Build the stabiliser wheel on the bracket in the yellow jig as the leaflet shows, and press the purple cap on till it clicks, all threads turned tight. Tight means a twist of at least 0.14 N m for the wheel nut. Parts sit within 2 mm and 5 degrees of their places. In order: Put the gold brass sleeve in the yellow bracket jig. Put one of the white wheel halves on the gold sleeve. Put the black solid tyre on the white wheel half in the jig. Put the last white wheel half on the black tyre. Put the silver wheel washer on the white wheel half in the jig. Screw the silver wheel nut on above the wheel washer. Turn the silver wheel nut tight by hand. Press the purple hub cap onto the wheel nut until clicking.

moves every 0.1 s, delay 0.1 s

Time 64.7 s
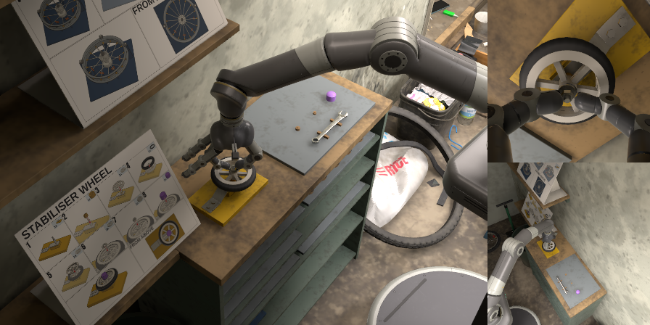C546 R496830566500600500401500486012t500481658i530624657m500517661r470625656e584718552

R500500499500446499500
R501500500500447499500
R501500500500448500500
R501500500500448500500
R501500500500449500500
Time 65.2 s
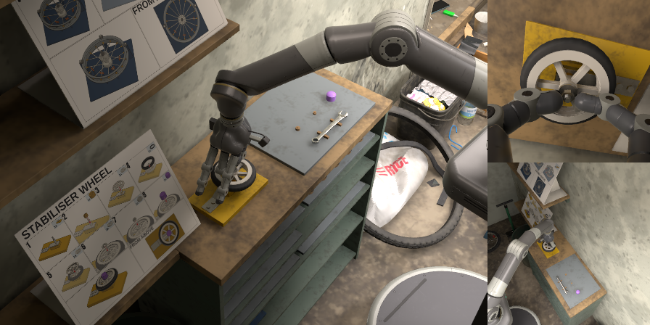C546 R496830566500600500461500408012t500481658i530624657m500517661r470625656e585719560

R500500500500450500500
R501500500500449500500
R501500501500449500500
R501500500500448500500e502506518
R501500500500448500500e504511529
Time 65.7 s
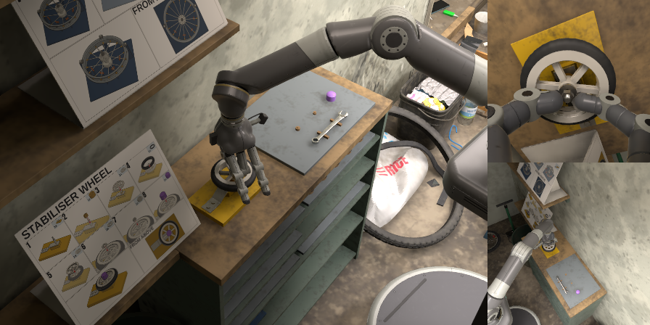C546 R496830566500600500564500423012t500481658i530624657m500517661r470625656e587720569

R500500501500464500500e503512525
R499499502500485500500
R500500499
hold
Rt500502500m500498500
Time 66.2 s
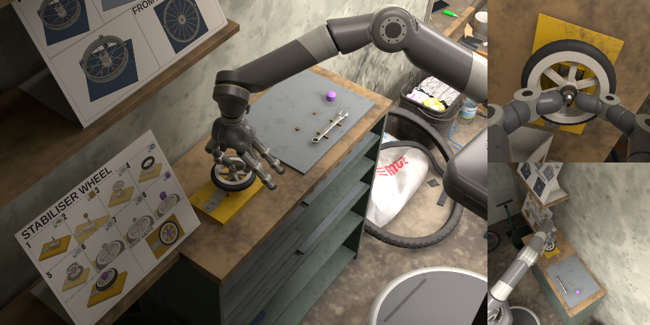C546 R496830566500600500591500458012t500481658i530624657m500517661r470625656e587724575

R500500501500502500500t500505500m500494500
hold
R500500500500503500500t500505500m500494500
R501500500499505500500t500500499m500497498r500499501
R501501500500518500500t500502497i500497502m500494496r500496504
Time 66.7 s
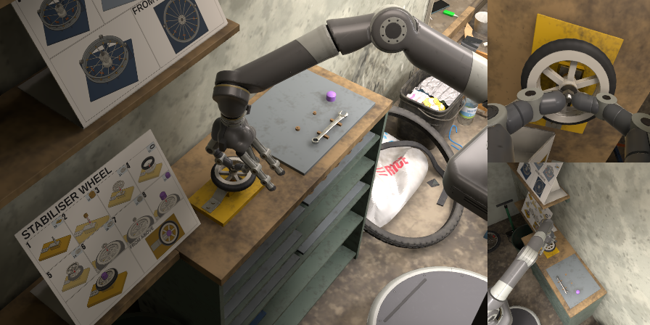C546 R496830566500600500589500454006t500484659i530624657m500513662r470625656e587723575

R500501500500536500500i500494505r500493506e498495489
R500500499500547500500t500504498i500493506m500494497r500493506e497490478
R499500500500550500500t500505498i500492506m500493497r500493506
R499500500500551500500i500492506r500492506e497495483
R499500500500552500500t500506497i500492506m500492496r500492506
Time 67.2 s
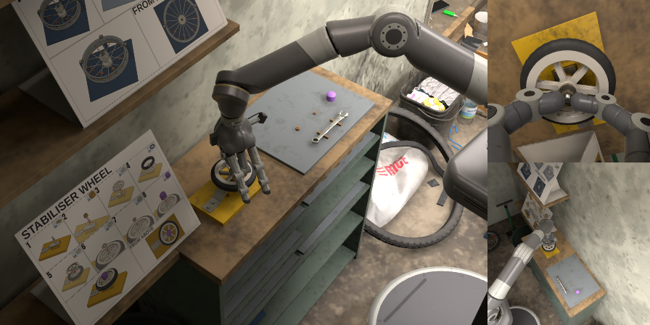C546 R496830566500600500533500405006t500484658i530615665m500512660r470617664e586720567

R499500500500551500500i500492505r500494504
R499500500500551500500i500492505r500494504
R499500500500551500500i500492505r500495503
R499500500500551500500i500492504r500495503
R500500501500551500500
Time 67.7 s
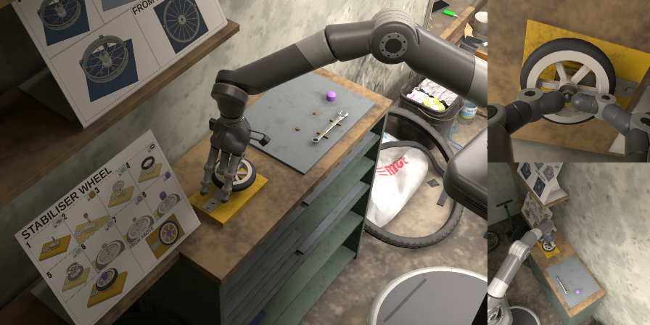C546 R496830566500600500439500421006t500484658i530603672m500512660r470606671e585719560

R500500501500552500500i500496502r500496502
R500500501500553500500i500495502r500496502
R500500501501554500500
R500500501501554500500r500496502
R500500501500553500500
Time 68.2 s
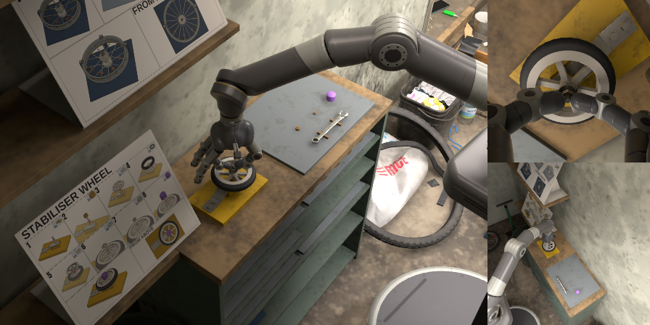C546 R496830566500600500401500511006t500484658i530595676m500512660r470601674e584718553

R500500501500553500500
R500500501500554500500r500497501
R500500501500554500500
R501500501500554500500
R501500500501553500500r500498501
